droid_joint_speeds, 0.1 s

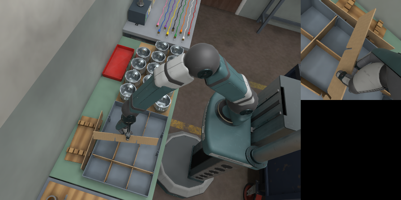R joints -19 42 112 22 25, 467 172 138, -54 8 -84, 84 -6 -54, 0, tips 40 52 117, 22 43 117, 5 43 114. Torso joints 766. Base. Camera 391 491 1069, 3 -51 -86, -96 -27 12

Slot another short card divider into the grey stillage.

[-0.03, 0.07, 0.10, -0.15, 0.26, 1.00, 0.000, 0.000, 0.000, 0.000, 0.000, 0.000, 0.000, 0.000, 0.000, 0.000, 0.000, 0.000, 0.00]
